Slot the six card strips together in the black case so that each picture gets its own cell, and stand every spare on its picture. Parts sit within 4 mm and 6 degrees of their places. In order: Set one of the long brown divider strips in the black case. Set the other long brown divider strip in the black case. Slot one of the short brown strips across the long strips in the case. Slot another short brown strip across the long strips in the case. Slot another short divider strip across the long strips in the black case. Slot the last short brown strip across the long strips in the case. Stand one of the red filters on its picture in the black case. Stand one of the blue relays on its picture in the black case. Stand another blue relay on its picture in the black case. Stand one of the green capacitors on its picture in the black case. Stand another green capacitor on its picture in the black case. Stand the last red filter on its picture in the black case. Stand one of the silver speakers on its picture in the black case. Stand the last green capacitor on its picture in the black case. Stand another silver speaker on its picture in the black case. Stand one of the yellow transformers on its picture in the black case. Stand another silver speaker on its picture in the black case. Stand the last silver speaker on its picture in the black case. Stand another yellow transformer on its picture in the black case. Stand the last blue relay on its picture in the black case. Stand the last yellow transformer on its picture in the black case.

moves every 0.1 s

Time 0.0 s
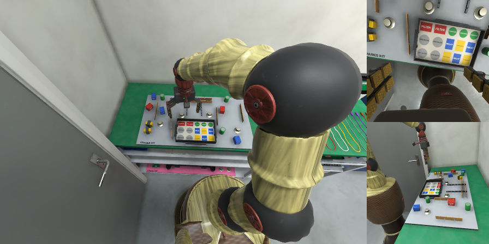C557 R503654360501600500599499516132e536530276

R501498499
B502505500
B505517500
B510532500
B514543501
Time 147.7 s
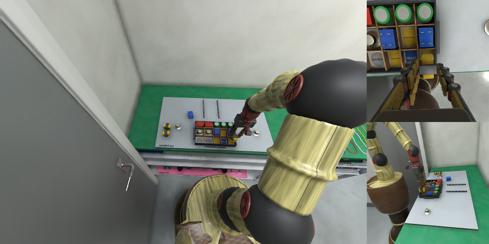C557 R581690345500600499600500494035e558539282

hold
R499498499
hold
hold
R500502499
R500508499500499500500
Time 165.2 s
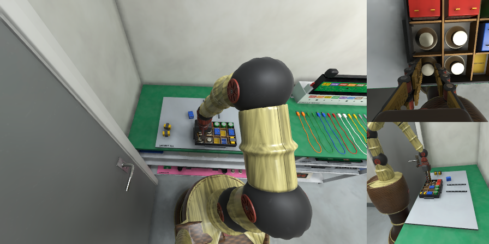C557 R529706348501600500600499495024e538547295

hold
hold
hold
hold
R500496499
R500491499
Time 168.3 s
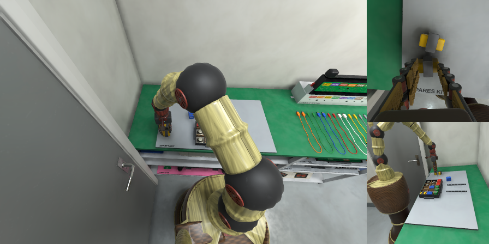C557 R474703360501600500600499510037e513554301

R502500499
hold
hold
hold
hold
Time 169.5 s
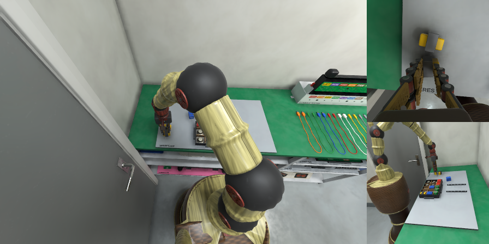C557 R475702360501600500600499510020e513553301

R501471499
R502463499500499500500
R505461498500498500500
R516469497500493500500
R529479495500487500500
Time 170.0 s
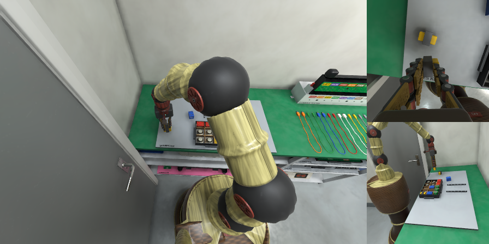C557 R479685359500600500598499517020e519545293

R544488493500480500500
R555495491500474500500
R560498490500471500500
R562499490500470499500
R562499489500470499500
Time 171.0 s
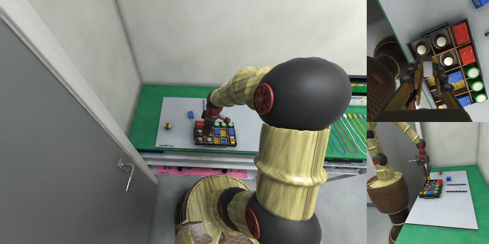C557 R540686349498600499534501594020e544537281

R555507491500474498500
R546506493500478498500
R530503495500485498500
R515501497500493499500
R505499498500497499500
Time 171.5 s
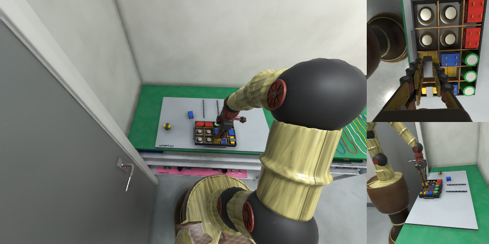C557 R557689346499600499506501600020e550538281

hold
hold
hold
R500502500501501500500
R500508500
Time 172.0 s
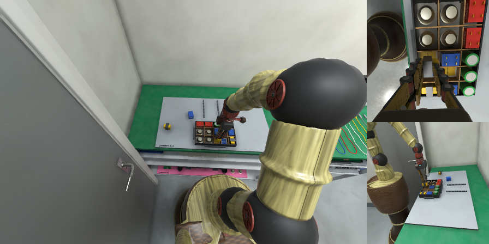C557 R557690347500600499506501600020e550538281

R500518499
R500525499
R501524499500501499500
R501517499
R500508499501500500500
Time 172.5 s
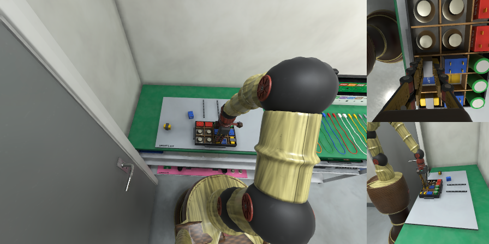C557 R557702346501600499507501600020e551543290

R500503498501500500510
R500499498500500500505
R500499499
hold
hold
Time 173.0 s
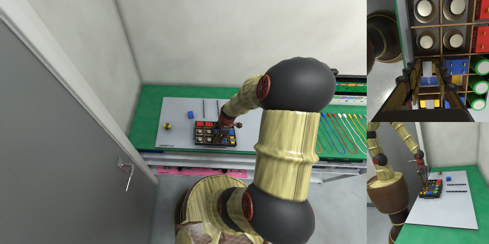C557 R557702346501600499506501600028e551544291

hold
hold
hold
R501496499
R500491499500500500539
R498483502
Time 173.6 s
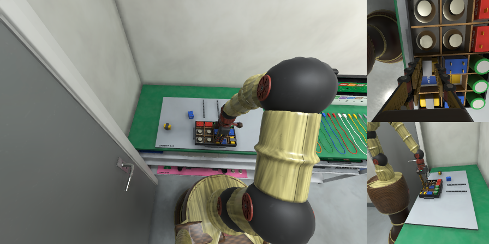C557 R557701346501600499506501600025e551543290

R494477506500499500500
R484478519500497500500
R475484532500495500500
R467492542500494501500
R462497548500494501500
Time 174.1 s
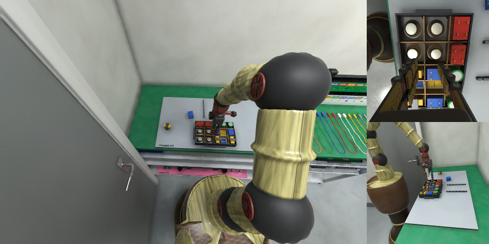C557 R547692360501600499500501600044e546542293

R460500549500494501500
R459502549501493501500
R460505549501493501500
R461508549501493501500
R465509544501494501500
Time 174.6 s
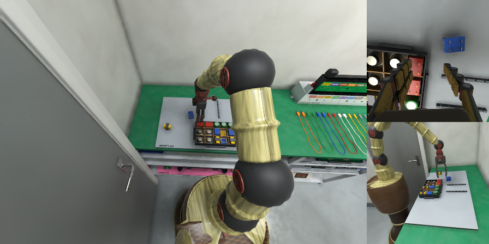C557 R525695386501600499488502599064e537552311

R471508537501495501500
R482504524501497501500
R491501511
R498498503
hold
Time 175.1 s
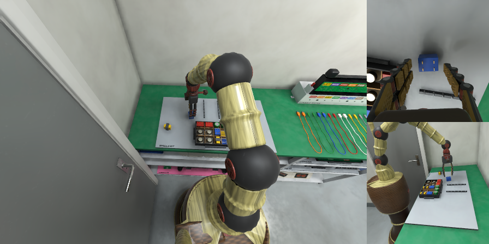C557 R516698397501600499483501599064e532559319

hold
hold
hold
hold
R501502499
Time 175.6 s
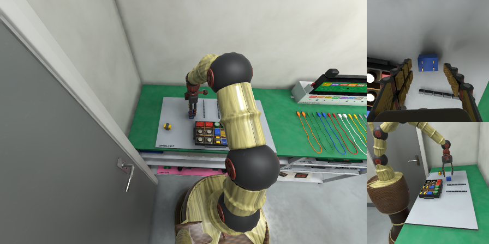C557 R516698397501600499483501599064e532559319

R501506499500499500500
R501512499
R501514500
R501509500
R501501500501500500476
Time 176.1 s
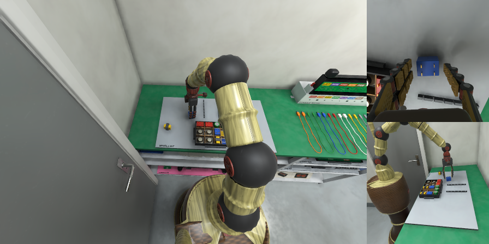C557 R516704397501600499482501598064e532562322

R501499499
R501500498
R501500499
hold
hold
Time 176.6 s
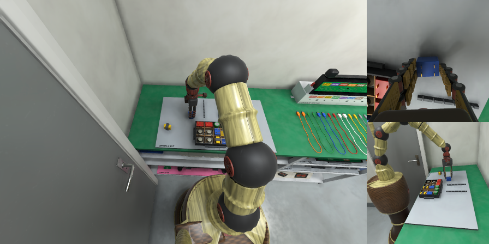C557 R516705397501600499482501598045e532562322

hold
hold
R501498499500500501494
hold
hold
R501496499
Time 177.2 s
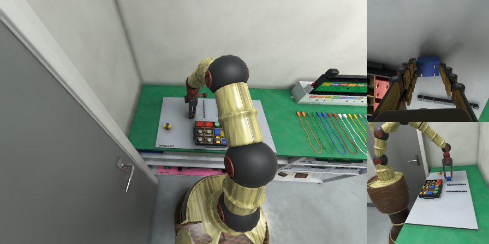C557 R516705397500600499482501598045e532562322

R501491499
R501480499
R502469499
R502461498
R504460495
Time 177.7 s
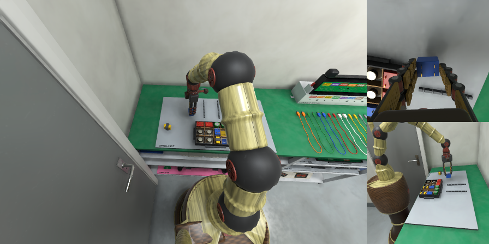C557 R516693397500600500482500598045e533556316

R512468488500501500500
R522478480500503500500
R533489468499504500500
R541495460499505500500
R546499455499506500500
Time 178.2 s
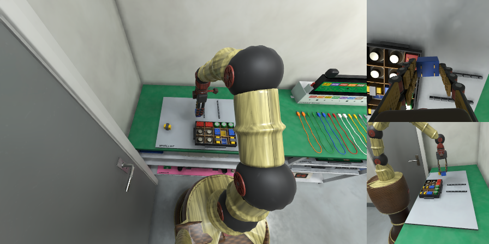C557 R529684385500600500488500599045e540546303

R547499454499506499500
R547501454499506499500
R547505454499506499500
R547508454499506499500
R546510456499505499500
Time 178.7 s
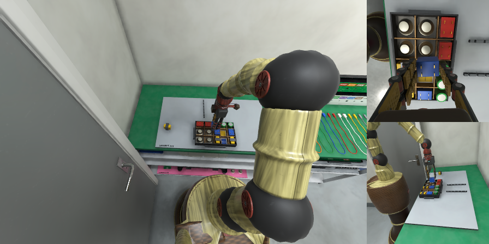C557 R553686361499600500499500600045e549540288

R541510460499505499500
R535509466499504499500
R523505477500503499500
R512502488
R504499496
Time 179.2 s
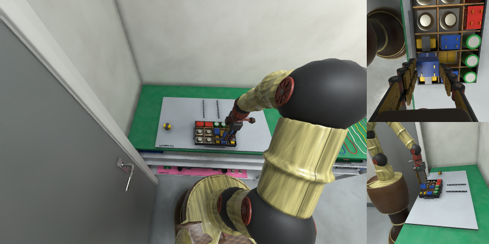C557 R568690346499600500506500600045e554539282

hold
hold
R500499499
hold
R500499498
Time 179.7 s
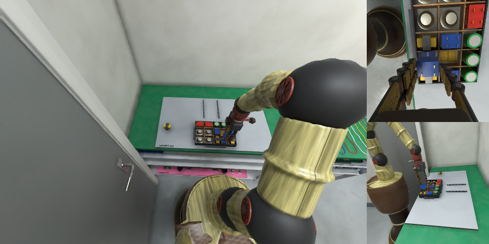C557 R569690346500600499505501600045e554539282

hold
hold
hold
R500503499
R500508499
R500517500500500501500
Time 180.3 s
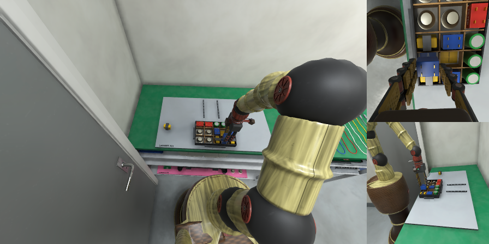C557 R569693346500600499505501600045e554539284

R501524500
R501524499
R500518499
R500508498
R500502498500500500510
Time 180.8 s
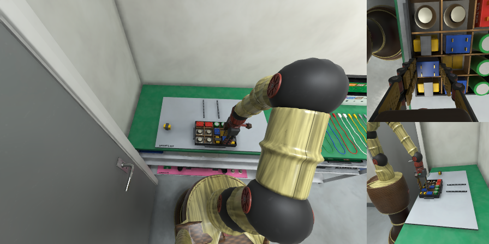C557 R569703346499600499505501600045e557544291

R500499499500500500505
hold
hold
hold
hold
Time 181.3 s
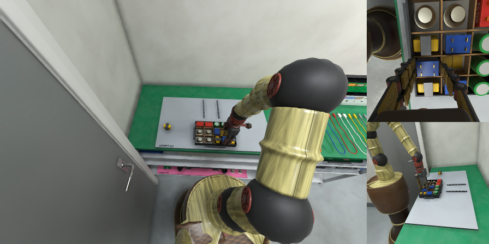C557 R569703346499600499505501600050e557545292

hold
hold
R500496499
R500492499500500500488
R498484499
R494477500500498500500
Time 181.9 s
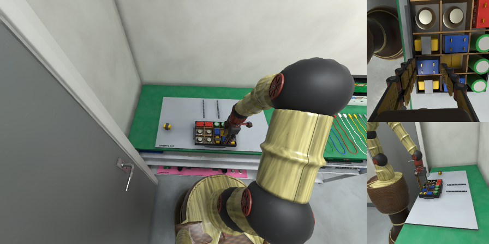C557 R568699346499600499505501600050e556543289

R483476503500493500500
R471481507500487500500
R457489512500481500500
R447495515500476500500
R441498516500474501500
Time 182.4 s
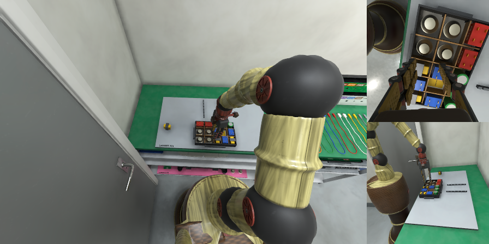C557 R548692352501600498473502596042e548540287

R440498516500474502500
R441498515500474502500
R441499515501474501500
R441499516501474501500
R441499517500474502500
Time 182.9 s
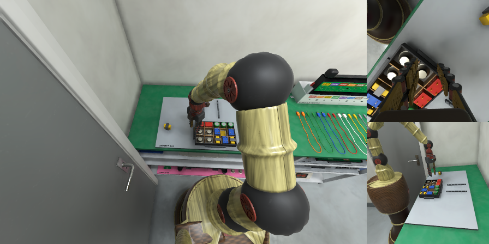C557 R516692361502600499432502573038e535543293

R441501517500473502500
R441504517500473502500
R442507516500474501500
R443508516501475501500
R449508513501477502500
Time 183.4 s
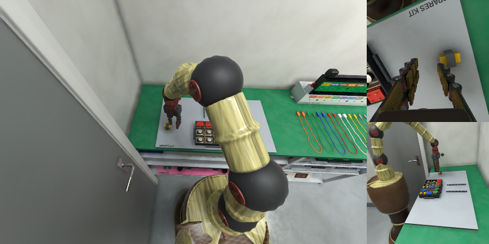C557 R485696369502600499406503534038e520550302

R459507511500481502500
R475504507500488502500
R488501504501494501500
R497499501501498501500
hold
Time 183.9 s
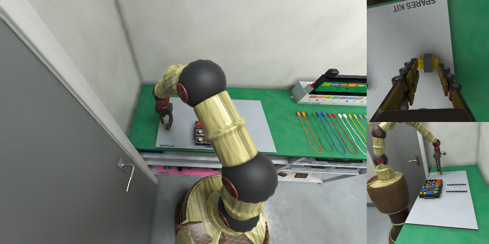C557 R476698372501600499402502518038e514555306

R501499499500500501500
hold
hold
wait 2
R502497499
hold
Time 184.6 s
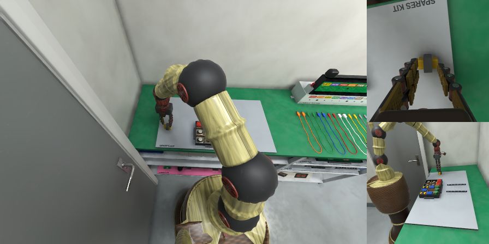C557 R476698372501600499402501518038e514555306

R502497500
hold
hold
hold
R501502499
R501505499
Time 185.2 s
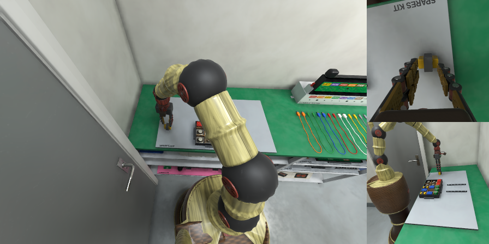C557 R476698373501600499402501518038e514555307

R501510499
R501511500
R501508500
R501502499500500500476
hold
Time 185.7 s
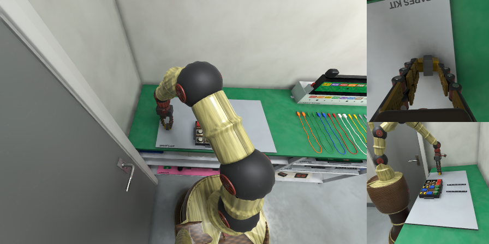C557 R476703373501600499402501518038e513558308

R501500499
hold
hold
hold
hold
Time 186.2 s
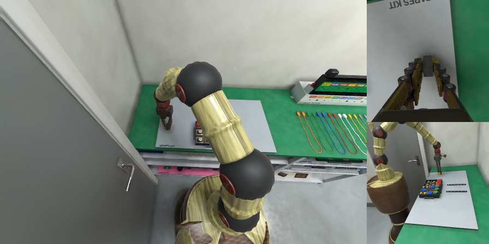C557 R476704373501600499402501518020e512558309

hold
hold
R502495499501500500493
R502491499501500500504
R501481499
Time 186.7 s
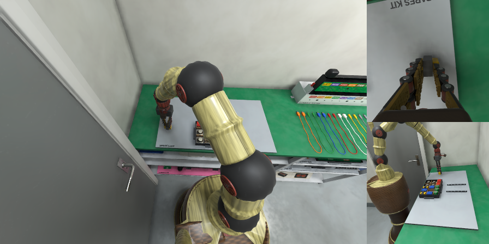C557 R476702372501600500402501518020e513557308

R501472499
R502463499
R505462498499501500500
R515468497499506500500
R527478496500511500500
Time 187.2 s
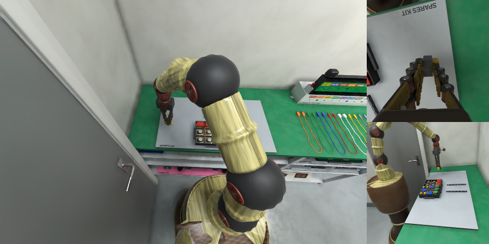C557 R480685372501600499403501524020e518549301

R542488495500517500500
R553495493500523500500
R559498491499526500500
R561498491500526500500
R562498491500526499500
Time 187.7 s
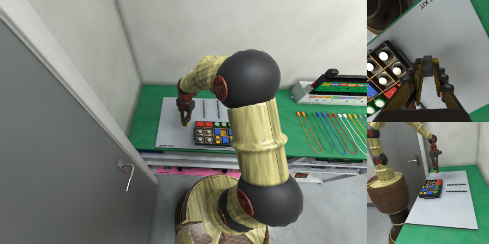C557 R508684368499600499422500563020e531543295

R562499492500527499500
R562499492499527499500
R562500491499527499500
R562501491500527499500
R562503492500527499500
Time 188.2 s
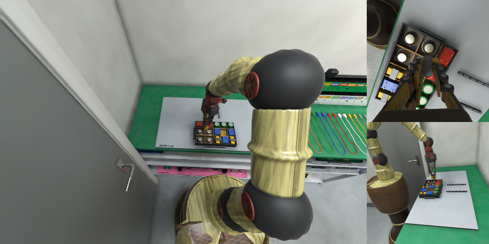C557 R540684364498600499462500592020e544540290

R562506492499526499500
R561507492499526498500
R554507493500523498500
R544505494500519499500
R528503495500512499500
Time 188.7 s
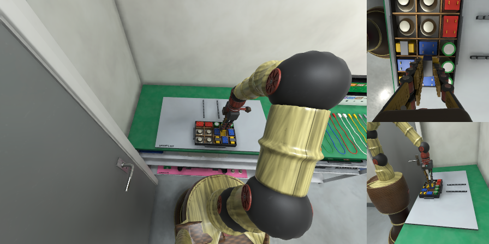C557 R567688360498600499502501600020e554541291

R515501497500506499500
hold
R500499500500501499500
R499498500
R500498499
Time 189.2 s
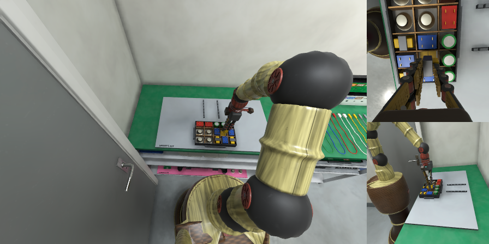C557 R570689360500600499506501600020e556542291

hold
hold
R499498499
hold
hold
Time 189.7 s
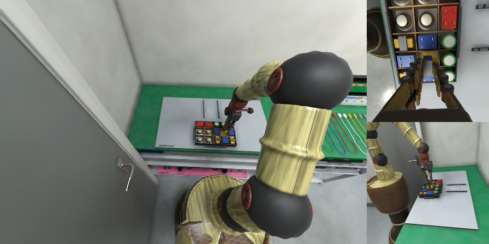C557 R570689360499600499506501600020e555542291

hold
R500503499
R500508499
R500518499500501499500
R500524500
R500523500
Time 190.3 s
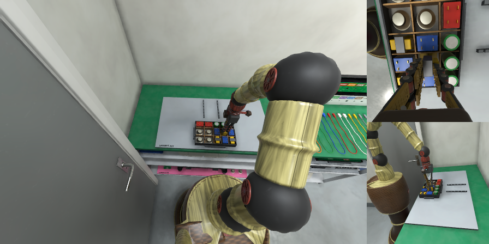C557 R570697361500600498507502600020e556545297

R500517499
R500508498
R500503498501500499510
R500499499500500499505
R499499498500500500500
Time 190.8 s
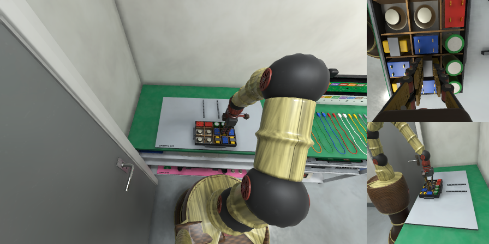C557 R570702360501600499507501600020e557548300

hold
hold
hold
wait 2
R500497499
R500493499
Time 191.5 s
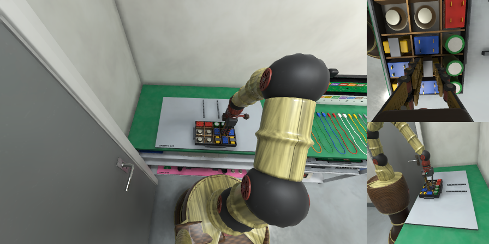C557 R569702360501600499507501600025e557548300

R500484499
R502474499500500500540
R509461502500502500540
R519451505500504500540
R535446510500506500540
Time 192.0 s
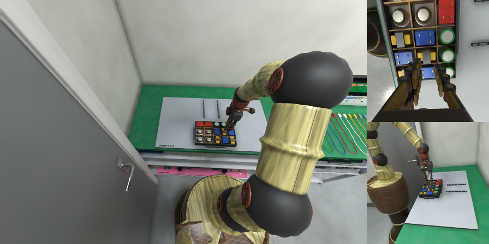C557 R574687361501600499509501600025e557541291

R550445514499509500540
R559452517499511500540
R561462517500512500540
R556475515500511500540
R547485512500509499539
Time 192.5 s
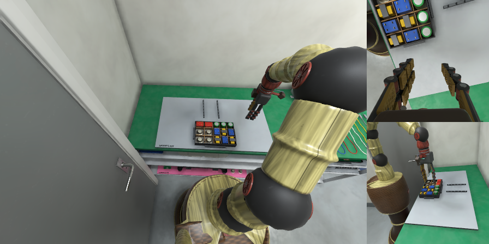C557 R602665370499600499528501596060e565539289

R531493508500506499500
R515497504500503499500
R504499500
R501499499
hold
